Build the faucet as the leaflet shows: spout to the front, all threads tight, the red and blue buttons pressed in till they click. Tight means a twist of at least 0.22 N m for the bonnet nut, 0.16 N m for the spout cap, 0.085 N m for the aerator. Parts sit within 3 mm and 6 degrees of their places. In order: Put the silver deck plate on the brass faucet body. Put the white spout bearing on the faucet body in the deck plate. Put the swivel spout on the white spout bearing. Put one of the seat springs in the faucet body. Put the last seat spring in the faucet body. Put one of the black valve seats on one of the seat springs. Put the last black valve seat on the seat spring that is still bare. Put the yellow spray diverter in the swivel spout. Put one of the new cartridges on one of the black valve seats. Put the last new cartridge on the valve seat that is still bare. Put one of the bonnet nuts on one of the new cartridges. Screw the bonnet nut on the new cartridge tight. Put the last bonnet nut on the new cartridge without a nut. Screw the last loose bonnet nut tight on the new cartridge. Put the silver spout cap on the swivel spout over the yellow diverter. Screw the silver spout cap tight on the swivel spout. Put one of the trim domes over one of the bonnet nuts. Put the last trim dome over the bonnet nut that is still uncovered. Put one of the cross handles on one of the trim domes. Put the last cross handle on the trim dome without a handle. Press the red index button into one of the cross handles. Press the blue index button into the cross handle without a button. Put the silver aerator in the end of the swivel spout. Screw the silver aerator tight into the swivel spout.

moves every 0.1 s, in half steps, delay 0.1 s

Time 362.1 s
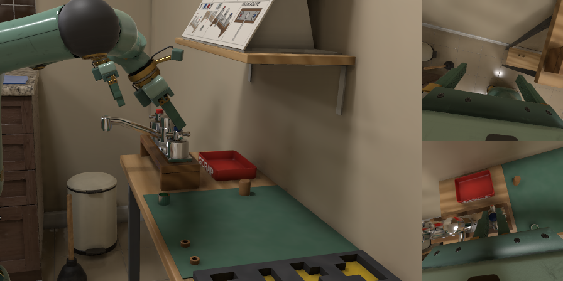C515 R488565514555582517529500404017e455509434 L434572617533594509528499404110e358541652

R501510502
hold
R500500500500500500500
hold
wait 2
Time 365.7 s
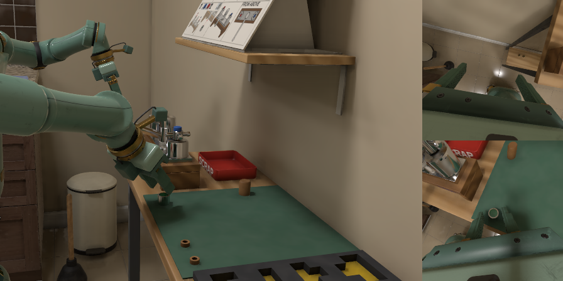C515 R480590480542577548575500434039e424529392 L434572618533594509528499404110e358541652

R498524501e507500504
R500518500e507498504
R500510500e502500499
hold
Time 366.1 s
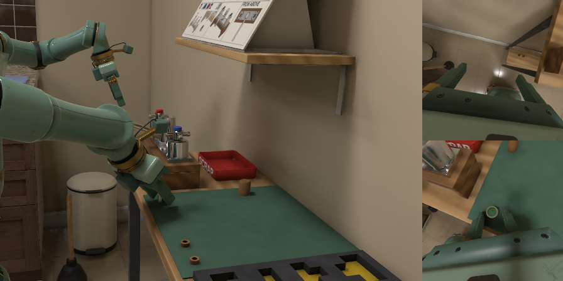C515 R480596480542577549575500434039e426530393 L434572617533594509528499404110e358541652

hold
hold
R500500500500500500461
hold
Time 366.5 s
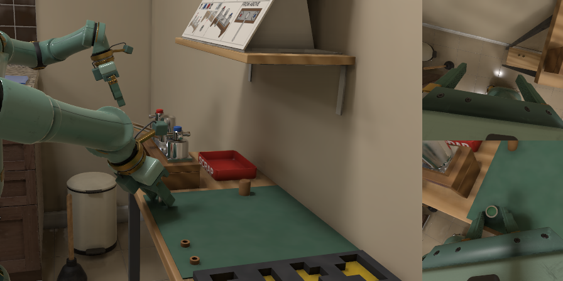C515 R480597480542577549575500434039e426530393 L434572618533594509528499404110e358541652

hold
hold
R498494501
R498486501
R499476498
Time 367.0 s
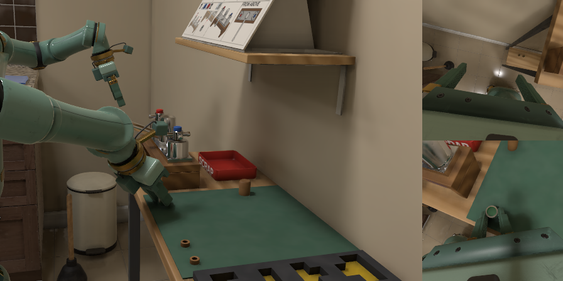C515 R480597480542577549575500434024e426530393 L434572618532594509528499404110e358541652

R499464498
R498464501
R498472501
R500482500
